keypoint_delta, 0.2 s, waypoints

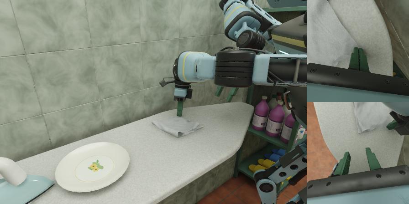R 258 279 684, -39 92 -11, -56 -14 82, 40. L 105 394 776, -8 99 -10, 27 12 96, 0. Camera 1287, -1 40 92, 100 3 0

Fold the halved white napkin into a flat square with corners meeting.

R498499499503502501503502501 L498494494501500506497498493
